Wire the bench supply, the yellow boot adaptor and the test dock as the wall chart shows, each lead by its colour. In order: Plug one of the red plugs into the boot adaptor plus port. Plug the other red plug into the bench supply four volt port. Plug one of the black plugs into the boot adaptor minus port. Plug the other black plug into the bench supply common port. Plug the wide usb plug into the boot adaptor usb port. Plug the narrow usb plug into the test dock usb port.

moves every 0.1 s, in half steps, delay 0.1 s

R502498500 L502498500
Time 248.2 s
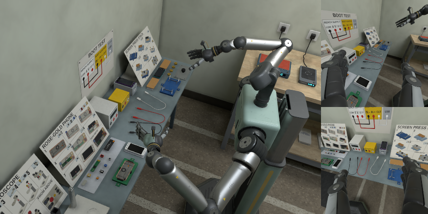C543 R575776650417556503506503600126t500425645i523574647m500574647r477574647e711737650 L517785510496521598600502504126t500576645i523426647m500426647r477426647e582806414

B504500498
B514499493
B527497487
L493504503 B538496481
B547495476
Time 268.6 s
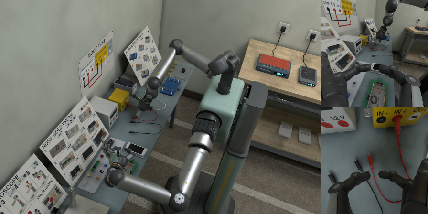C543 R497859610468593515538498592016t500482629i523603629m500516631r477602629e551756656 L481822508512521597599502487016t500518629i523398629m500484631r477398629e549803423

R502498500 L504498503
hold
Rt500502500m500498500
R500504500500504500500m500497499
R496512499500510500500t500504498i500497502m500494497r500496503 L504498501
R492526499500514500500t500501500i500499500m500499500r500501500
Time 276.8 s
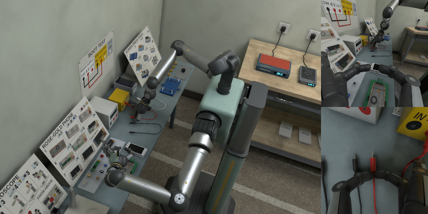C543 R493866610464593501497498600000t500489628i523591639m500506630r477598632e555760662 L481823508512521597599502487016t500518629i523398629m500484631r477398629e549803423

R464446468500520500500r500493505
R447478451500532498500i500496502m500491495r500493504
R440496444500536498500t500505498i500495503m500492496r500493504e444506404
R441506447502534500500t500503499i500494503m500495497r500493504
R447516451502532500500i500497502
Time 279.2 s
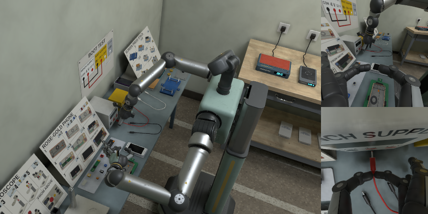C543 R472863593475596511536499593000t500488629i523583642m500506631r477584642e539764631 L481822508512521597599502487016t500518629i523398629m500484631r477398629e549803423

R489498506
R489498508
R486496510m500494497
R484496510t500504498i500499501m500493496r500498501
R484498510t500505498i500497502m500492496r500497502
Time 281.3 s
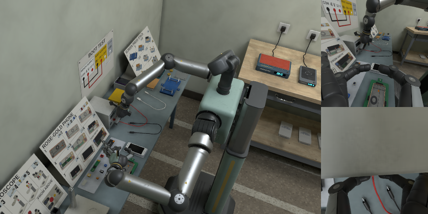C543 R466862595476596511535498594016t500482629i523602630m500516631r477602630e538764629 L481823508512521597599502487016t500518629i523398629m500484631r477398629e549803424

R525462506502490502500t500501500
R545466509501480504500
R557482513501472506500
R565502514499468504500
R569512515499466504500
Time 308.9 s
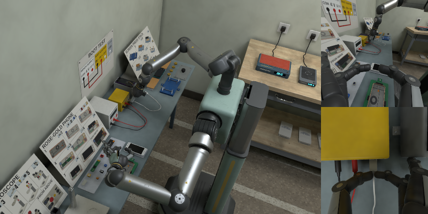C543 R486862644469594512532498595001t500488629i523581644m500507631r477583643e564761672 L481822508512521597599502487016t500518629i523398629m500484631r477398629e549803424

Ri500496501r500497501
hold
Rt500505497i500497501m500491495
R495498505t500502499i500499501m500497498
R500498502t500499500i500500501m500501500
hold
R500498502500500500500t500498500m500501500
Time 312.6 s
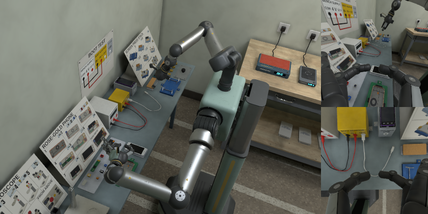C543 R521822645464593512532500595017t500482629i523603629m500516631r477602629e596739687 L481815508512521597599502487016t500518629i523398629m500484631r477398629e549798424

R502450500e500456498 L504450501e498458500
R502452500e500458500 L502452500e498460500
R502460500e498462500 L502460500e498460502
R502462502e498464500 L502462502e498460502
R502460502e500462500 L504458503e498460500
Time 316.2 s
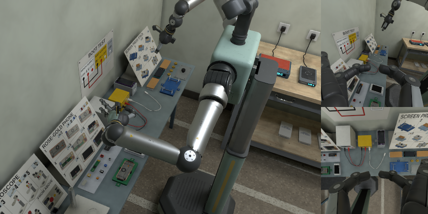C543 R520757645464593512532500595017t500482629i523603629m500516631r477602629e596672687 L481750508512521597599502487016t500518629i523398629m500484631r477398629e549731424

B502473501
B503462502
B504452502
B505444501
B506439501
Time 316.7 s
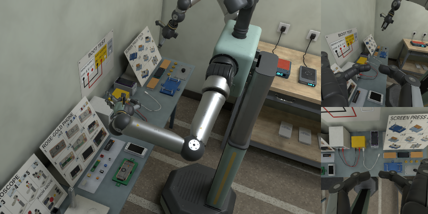C543 R526757663464593512532500595017t500482629i523603629m500516631r477602629e600672703 L487750526512521597599502488016t500518629i523398629m500484631r477398629e554731439

B506436502
B505435503
B505437502
B505441502
B505447502
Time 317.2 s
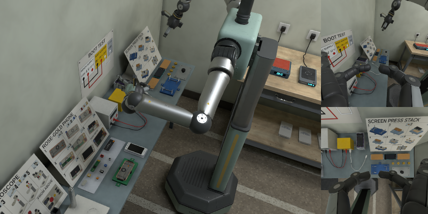C543 R534757696464593511531500595017t500482629i523603629m500516631r477602629e608672735 L497750559511521597599502488016t500518629i523398629m500484631r477398629e564731472

B504453501
B503463501
L501500492 B503473501
R501496492 B502485501
hold
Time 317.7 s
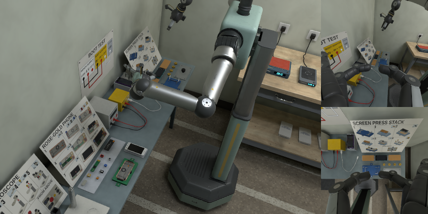C543 R539757716464593511530501595017t500482629i523603629m500516631r477602629e614672758 L502749579511521597599502489016t500518629i523398629m500484631r477398629e571731494

hold
hold
hold
hold
hold
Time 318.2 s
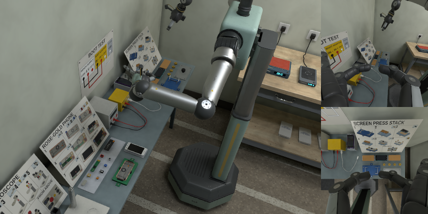C543 R539757715464593512530500595017t500482629i523603629m500516631r477602629e614672759 L502750577511521597599502489016t500518629i523398629m500484631r477398629e572731495

hold
hold
hold
hold
L506512513496496501500
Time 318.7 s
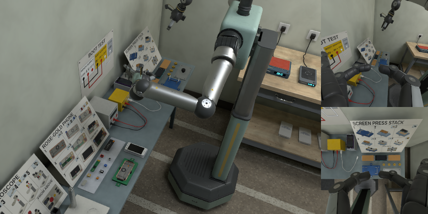C543 R539757716464593511530500595017t500482629i523603629m500516631r477602629e614672759 L502750578511521597599502489016t500518629i523398629m500484631r477398629e572731495

L507528531492492501500
L511546550486486500500
L514562565480482501500
L515572573478478501500
L515576575478478501500
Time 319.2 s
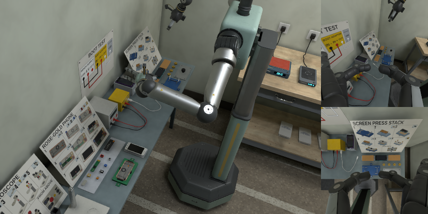C543 R539757716464593511530500595017t500482629i523603629m500516631r477602629e614672759 L504762590500533594600501500016t500518629i523398629m500484631r477398629e576740498

L513576575478478501500
L513578575476478498500
L513576577476478496500
L513578577476476496500
L515578577476476496500
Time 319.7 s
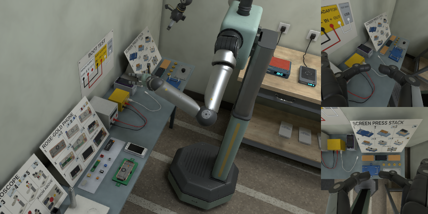C543 R539757716464593511530500595017t500482629i523603629m500516631r477602629e614672759 L506784611482552584598501520016t500518629i523398629m500484631r477398629e579753505

L515578577477478494500
L513578575477478492500
L513580573479478493500
L511580573479480493500
L511580573479480491500
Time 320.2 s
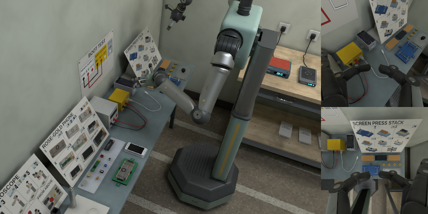C543 R539757717464593511530500595017t500482629i523603629m500516631r477602629e614672759 L509807631471569566592501539016t500518629i523398629m500484631r477398629e577768522

L511582573479478491500
L511582573479478491500
L511580573481480489500
L512582571481480489500
L512584571481480489500e479514588
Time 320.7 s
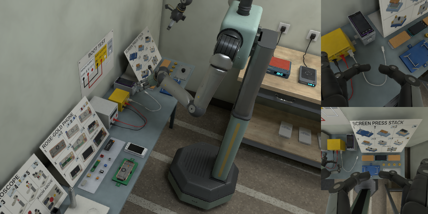C543 R539757717464593511530500595017t500482629i523603629m500516631r477602629e614672759 L512831651468583546583501556016t500518629i523398629m500484631r477398629e576780547

L510580570484480487500e472506591
L508576566486480488500e473500595
L509572562486480488500e477496596
L507552546489486490500
L506532529493490495500
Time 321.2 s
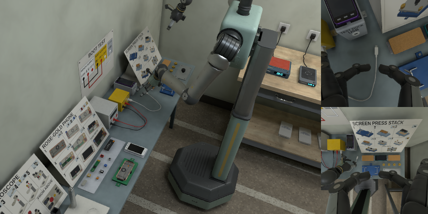C543 R539757717464593511530500595017t500482629i523603629m500516631r477602629e614672759 L514853669472592527571501570016t500518629i523398629m500484631r477398629e571782572

L504516511
L502504502
hold
hold
hold
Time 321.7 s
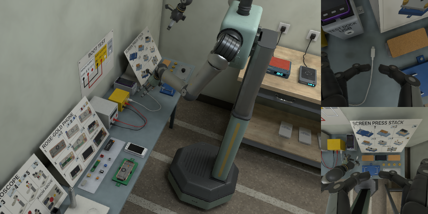C543 R539757717464593511530500595017t500482629i523603629m500516631r477602629e614672759 L514856672472593524569502572016t500518629i523398629m500484631r477398629e570781579

hold
hold
L501498496
L499500494
hold
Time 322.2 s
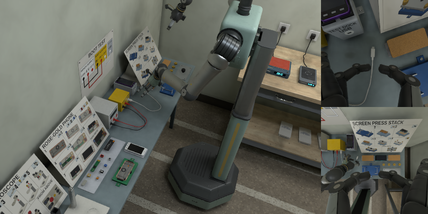C543 R539757717464593511530500595017t500482629i523603629m500516631r477602629e614672759 L514856672472593524569502572016t500518629i523398629m500484631r477398629e570781579

L501498496
hold
hold
L498512498
L492526499500498500500
L488540500
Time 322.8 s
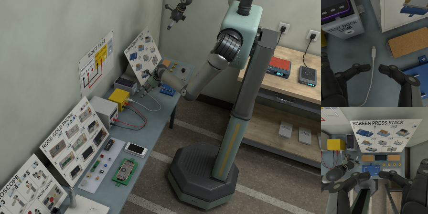C543 R540757717464593511530500595017t500482629i523603629m500516631r477602629e614672759 L514858671472593524569502572016t500518629i523398629m500484631r477398629e570781579

L488548500500498500500
L494544499
L498536498502498500500
L500524498
L503516496
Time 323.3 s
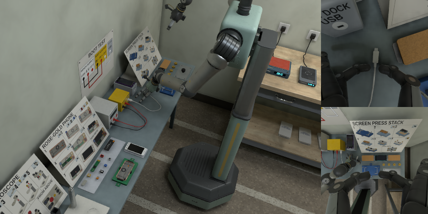C543 R539757717464593511530500595017t500482629i523603629m500516631r477602629e614672759 L511869672472593523568502573016t500518629i523398629m500484631r477398629e568780585

L503508496
hold
hold
Lt500499501m500502500
Lt500496501m500505500
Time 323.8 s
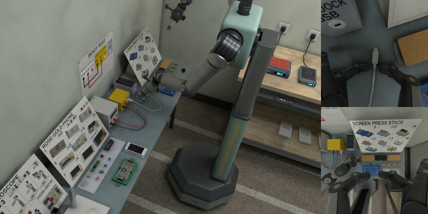C543 R540757717464593511530500595017t500482629i523603629m500516631r477602629e614672759 L511870672471593523568503574015t500517628i523398629m500484631r477395627e568780586

L501504494
Lt500496500m500505500
Lt500497500m500505500
Lt500497500m500505500
Lt500497501m500505500
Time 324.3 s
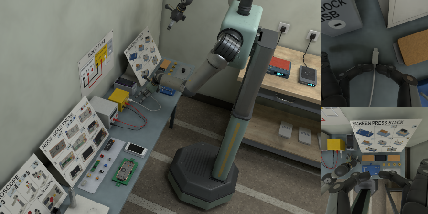C543 R540757717464593511530500595017t500482629i523603629m500516631r477602629e614672759 L511870672471593523568503574004t500513628i523398629m500491631r477395627e568780586

Lt500497501m500504500
Lt500500499m500502499
Lt500498498i500504503m500506496r500506505
Lt500496496i500506505m500510493
Lt500495497i500506505
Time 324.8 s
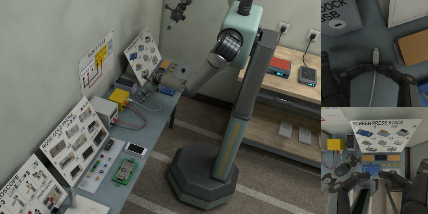C543 R540757717464593511530500595017t500482629i523603629m500516631r477602629e614672759 L511870672471593523568503574001t500512628i523398630m500493631r477396627e568780586

Lt500494497i500506505m500510494r500506505
Li500506505
Li500507505
Li500507504r500506505
Li500506504
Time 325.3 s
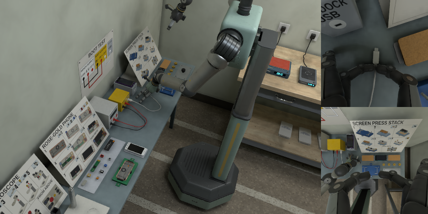C543 R540757717464593511530500595017t500482629i523603629m500516631r477602629e614672759 L511870672471593523568503574001t500512628i523409638m500493631r477396628e568780586

L503502496i500507504
L501488496i500507504e493498493
L501470496i500504502r500506505
L499444496502498498500t500495498i500503502m500509495r500506505
L499428494500496498500t500497499i500503501m500506497r500506505
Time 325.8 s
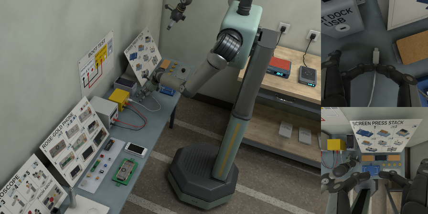C543 R539757717464593511530500595017t500482629i523603629m500516631r477602629e614672759 L511868672471593523568503574001t500512628i523418643m500493631r477401632e567780584

L487440490500484498500i500501500m500505497r500506505
L476466484500472498500t500496498m500506496r500507504
L470486483498466498500t500497498i500501500m500505497r500507504
L468498485498466500500i500499500r500507504
L472512486498468500500i500498499
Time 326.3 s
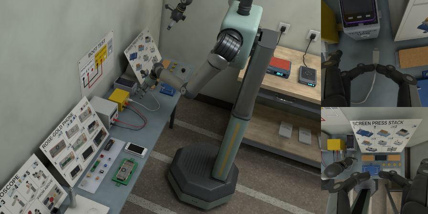C543 R540757717464593511530500595017t500482629i523603629m500516631r477602629e614672759 L506856669469594516550502586001t500512629i523420644m500493631r477411639e569780583

L478522486498474500500
L485526490500484500500i500498499r500503502
L495526495500492500500e488492514
L501516496e491494509
hold
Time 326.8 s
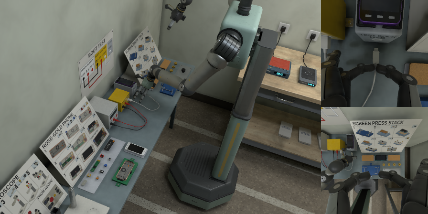C543 R540757717464593511530500595017t500482629i523603629m500516631r477602629e614672759 L501862667467594510535502594001t500512629i523417643m500493631r477416642e567779588

hold
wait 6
L498498498503502496500
L496498499501502492500
L496498499501502492500
L496498499501502492500
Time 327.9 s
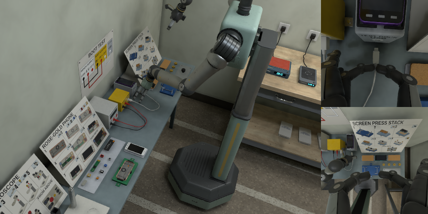C543 R539757717464593511530500595017t500482629i523603629m500516631r477602629e614672759 L501862666470595511536501593001t500512629i523416643m500493631r477416642e566778589

L496498499502502490500
L496496499502504490500
L496498497502504490500
L496498499502502490500
L494498499502502490500
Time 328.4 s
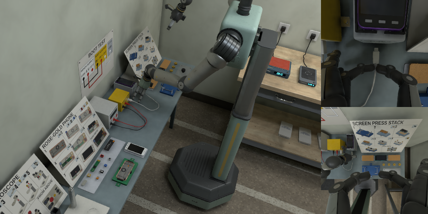C543 R539757717464593511530500595017t500482629i523603629m500516631r477602629e614672759 L499862667479597512538496592001t500512629i523416643m500493631r477416642e565777593

L494498499502502490500
L496498499501502492500
L496498501501502492500
L494498499
L492498501
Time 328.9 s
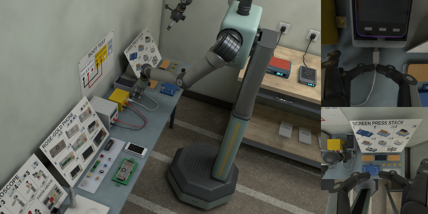C543 R539757717464593511530500595017t500482629i523603629m500516631r477602629e614672759 L498863668488598514539492592001t500512629i523416643m500493631r477416642e562774597

L492496501
L494494501
L490494500
L488494502t500496497i500502501m500506496r500503501
L486492502502500500500t500495497i500503501m500507496r500504502
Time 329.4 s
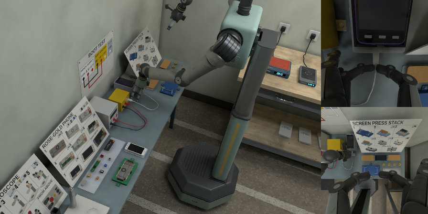C543 R540757717464593511530500595017t500482629i523603629m500516631r477602629e614672759 L496862668489598514540492591001t500512629i523416643m500493631r477416642e560772599

L482492501t500494496i500504502m500508495r500504502
L482494501i500504502m500509495r500503502
L482494501t500493496
L482492501m500510494r500502501
hold
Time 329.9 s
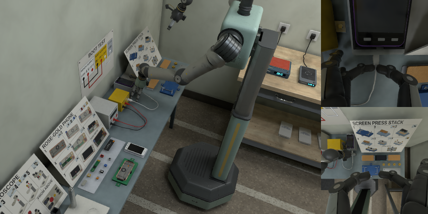C543 R540757717464593511530500595017t500482629i523603629m500516631r477602629e614672759 L496862669490598514540492591001t500513629i523421645m500494631r477421644e559771601

hold
L480492501
hold
L478490501
hold
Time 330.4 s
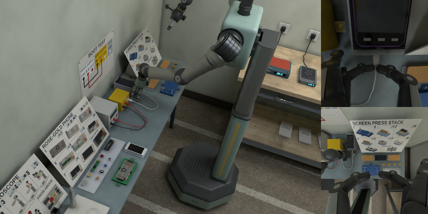C543 R540757717464593511530500595017t500482629i523603629m500516631r477602629e614672759 L496863669490598514541492591001t500513629i523422645m500494631r477422645e559770601

L478488501
L477488503
hold
L479492505
hold
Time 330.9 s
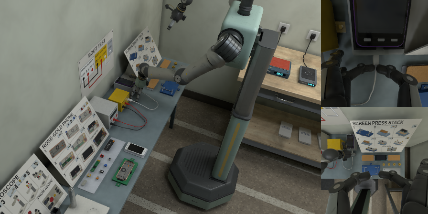C543 R540757717464593511530500595017t500482629i523603629m500516631r477602629e614672759 L496862669490598514541491591001t500513629i523422645m500494631r477422645e559770601

L484494502
L484492500
hold
hold
L492496499487500506500t500495497m500508495
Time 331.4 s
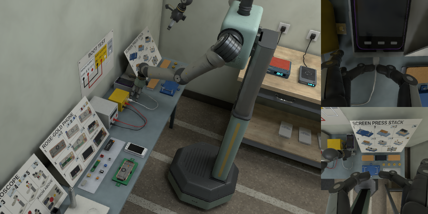C543 R540757717464593511530500595017t500482629i523603629m500516631r477602629e614672759 L495862669489598514540491591001t500513629i523422645m500494631r477422645e558770601

L498498498476500509500t500498499m500503498
L501498496483500505500t500501500m500499500
L501498496493498503500
Lt500502500m500499500
Lm500498500
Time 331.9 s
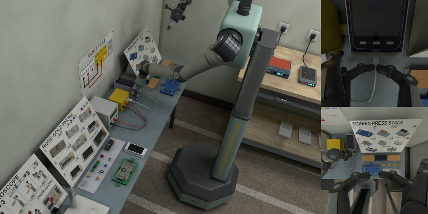C543 R539757717464593511530500595017t500482629i523603629m500516631r477602629e614672759 L495862669485599503541504591002t500513628i523422645m500493631r477422645e558768604

Lt500504501m500496500
Lt500508501i500492496m500491500r500492496
Lt500508501i500486492r500484491
Lt500508501i500486492m500495500r500483490
L501496494t500502500i500486491r500485490
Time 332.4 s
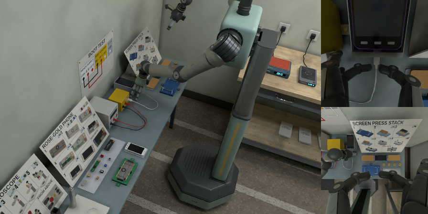C543 R539757717464593511530500595017t500482629i523603629m500516631r477602629e614672759 L495862669485599503540504591012t500518629i523420644m500487631r477419643e558768604

L499482492t500498500i500485490r500490492
L502468490500500502500t500496500i500483489r500493494e499508482
L513452480503500507500t500496500i500474479r500495496e516528450
L529444466506498513500i500473478e536548423
L546448452509498520500i500480483
